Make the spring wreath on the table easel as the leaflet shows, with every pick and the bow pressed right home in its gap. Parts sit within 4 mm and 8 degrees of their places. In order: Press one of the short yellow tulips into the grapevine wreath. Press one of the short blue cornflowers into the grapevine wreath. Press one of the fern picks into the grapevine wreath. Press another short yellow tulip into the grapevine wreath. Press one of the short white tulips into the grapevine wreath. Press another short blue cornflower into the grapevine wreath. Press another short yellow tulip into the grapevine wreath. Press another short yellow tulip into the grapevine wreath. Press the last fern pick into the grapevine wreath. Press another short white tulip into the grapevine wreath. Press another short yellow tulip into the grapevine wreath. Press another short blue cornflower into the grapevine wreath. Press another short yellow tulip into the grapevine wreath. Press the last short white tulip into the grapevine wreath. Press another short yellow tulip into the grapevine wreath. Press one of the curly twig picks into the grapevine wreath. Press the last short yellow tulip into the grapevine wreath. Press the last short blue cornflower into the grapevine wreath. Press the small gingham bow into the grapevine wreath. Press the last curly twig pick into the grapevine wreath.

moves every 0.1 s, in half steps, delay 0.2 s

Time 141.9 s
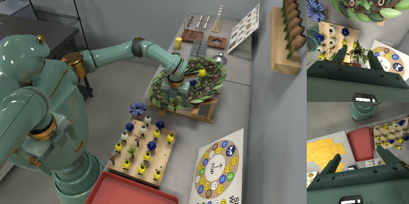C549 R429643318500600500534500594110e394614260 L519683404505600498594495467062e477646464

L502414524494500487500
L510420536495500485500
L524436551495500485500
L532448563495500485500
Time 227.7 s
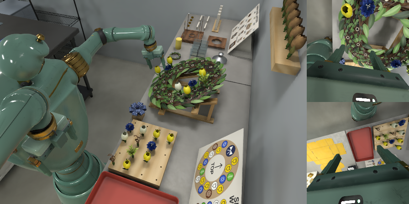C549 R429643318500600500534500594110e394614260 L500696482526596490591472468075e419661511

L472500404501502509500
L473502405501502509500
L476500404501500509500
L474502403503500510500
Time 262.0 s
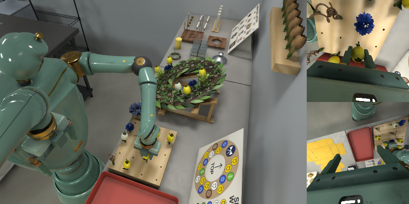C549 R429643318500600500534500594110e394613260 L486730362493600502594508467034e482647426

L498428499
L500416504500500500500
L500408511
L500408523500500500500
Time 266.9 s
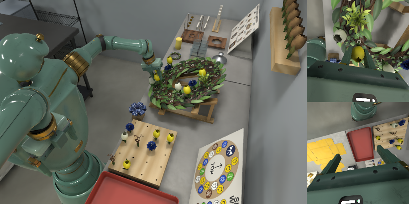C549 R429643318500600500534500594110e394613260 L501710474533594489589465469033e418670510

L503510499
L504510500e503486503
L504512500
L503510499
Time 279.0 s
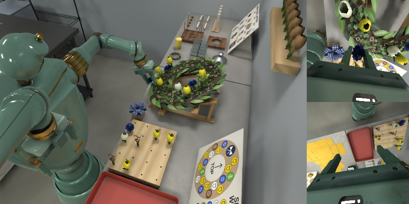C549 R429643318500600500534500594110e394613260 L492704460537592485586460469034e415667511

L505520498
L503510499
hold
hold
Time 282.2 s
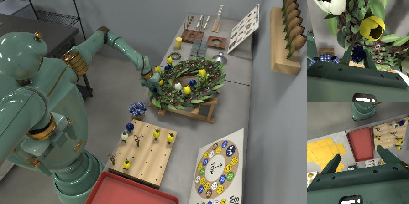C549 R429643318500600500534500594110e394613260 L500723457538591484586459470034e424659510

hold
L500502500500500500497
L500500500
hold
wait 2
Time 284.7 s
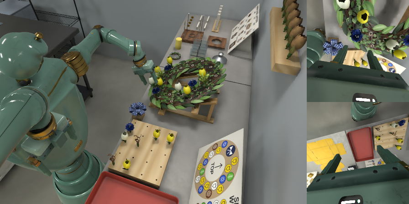C549 R429643318500600500534500594110e394613260 L491698453537592485587460470059e420656511

L499496404505500510497
Re500500500 L489506404504500512500e596462444
L481512403503500514500
L477516406506500513500
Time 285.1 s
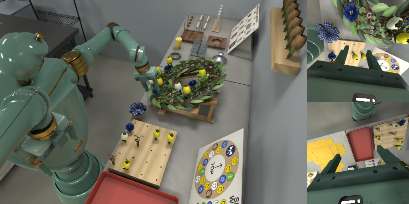C549 R429643318500600500534500594110e394613260 L494694433530595488589468469053e442649503

L472524409505502515500
L469524412505502515500
L464524412505500517503
L463526410505500515500
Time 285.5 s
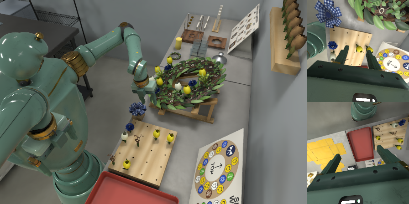C549 R429643318500600500534500594110e394613260 L489698414520598492592478468053e461642488

L464526412505500515497
L465526410505500515500
L467524411503500514500
L466524413502500511500
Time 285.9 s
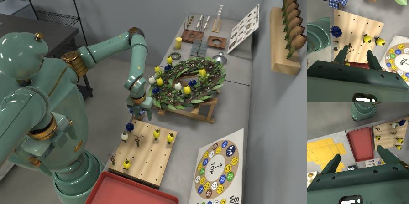C549 R429643318500600500534500594110e394613260 L482703395510599497594490467053e474639469

L466524415502500511500
L464526414503500510500
L466526415501500509503
L467530415502500507500
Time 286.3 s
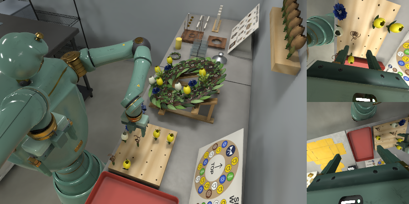C549 R429643318500600500534500594110e394613260 L475709377500600500594500467053e481639447

L470534419500500504497
L471542434
L476548450497502501500
L485550471
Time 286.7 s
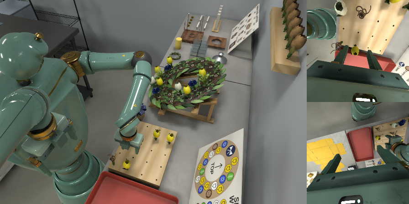C549 R429643318500600500534500594110e394613260 L468715359495600503594506468056e482643427

L492550486
L497544497
L496540500
L497538503498500499503
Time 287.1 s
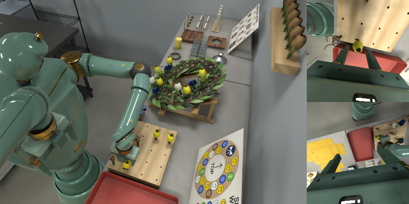C549 R429643318500600500534500594110e394613260 L464726352494600503594507467053e481650419

L499536502
L499526502500500500497
L499518502
L500508500
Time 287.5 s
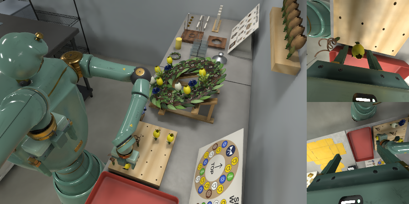C549 R429643318500600500534500594110e394613260 L464734352494600502594506467056e481656418

hold
hold
hold
L500498500500498500503
hold
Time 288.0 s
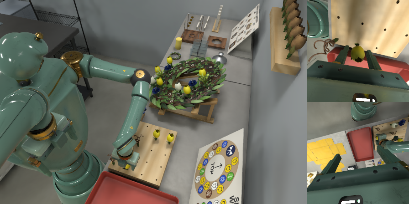C549 R429643318500600500534500594110e394613260 L463736352494600502594506467053e481658418

L500498500500500500497
hold
hold
L497500501500500500495
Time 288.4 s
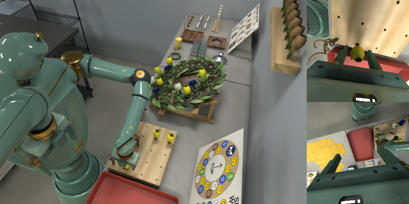C549 R429643318500600500534500594110e394613260 L464736352494600502594506467055e481658418

hold
L499500502500500500495
hold
L500500500500500500495
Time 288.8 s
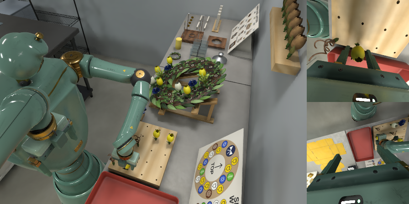C549 R429643318500600500534500594110e394613260 L463736352494600502594507467048e481658418

hold
L498498499500500500495
hold
L500498500499500497495
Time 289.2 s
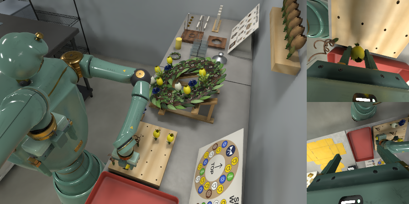C549 R429643318500600500534500594110e394613260 L464736352494600502594507467038e481658418

hold
L502500501500500500495
L503500499500500500500
hold
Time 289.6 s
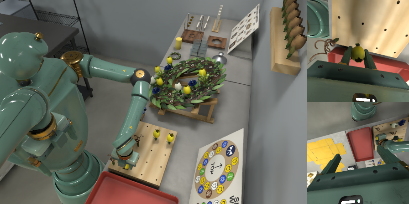C549 R429643318500600500534500594110e394613260 L463736352494600502594506467034e481658418

L501500498499500497504
hold
hold
hold
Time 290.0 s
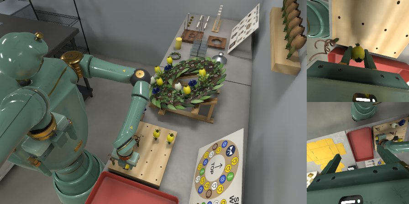C549 R429643318500600500534500594110e394613260 L463736352494600502594507467034e480658418

L503492499
L501484498
L501472498
L503464499
L503458499
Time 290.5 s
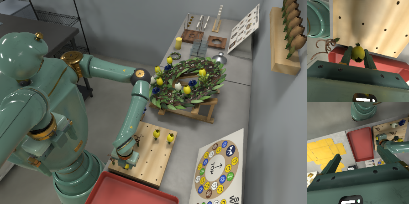C549 R429643318500600500534500594110e394613260 L463735352493600503594507467034e481657418

L503454499
L503442499
L500434500
L499422502
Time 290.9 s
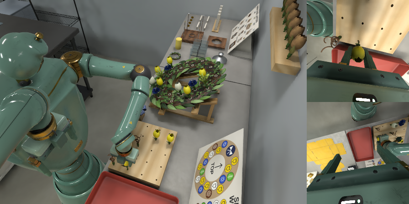C549 R429643318500600500534500594110e394613260 L463727352494600502594506467034e481651419

L500414506
L505408517
L509412529
L514420543501500498500
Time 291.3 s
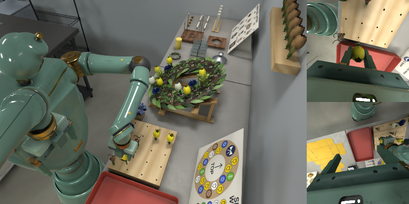C549 R429643318500600500534500594110e394613260 L463711352495600501594505467034e481641421

L519434558499500497500
L522448572500500496500
L523462581500500496500
L526472584498500493500
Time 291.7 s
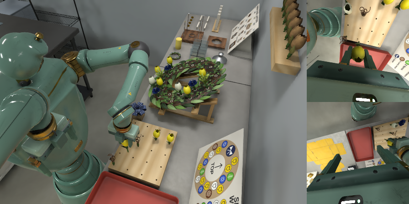C549 R429643318500600500534500594110e394613260 L466695360496600501594504467034e480630431

L528476585499500491500
L526476586497500490500
L523478587497500490500
L523480587498500489500
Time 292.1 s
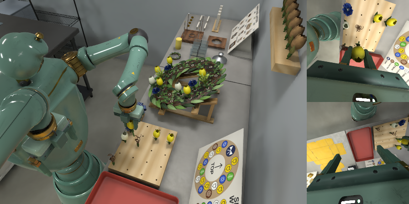C549 R429643318500600500534500594110e394613260 L472688377501600499594498467034e477627450

L525480588498500489500
L525480588498500489500
L525480588498500489500
L524478586498500489500
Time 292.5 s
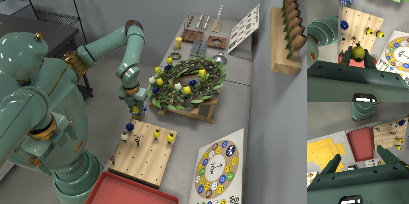C549 R429643318500600500534500594110e394613260 L477684395509599496594490467034e471628470

L523476587498500489500
L525480588498500489500
L527484589497500490500
L527486587497500490500
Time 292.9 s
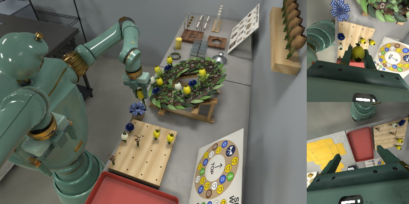C549 R429643318500600500534500594110e394613260 L482679413517598493593481467034e460633488

L527488587497498490500
L527490589500498489500
L529494590499500491500
L529498590498500493500
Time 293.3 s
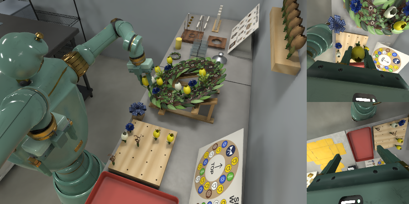C549 R429643318500600500534500594110e394613260 L487676431524597490591474468034e446642500

L529502590498500493500
L534518581500498494500
L537536567500498496500
L537554544
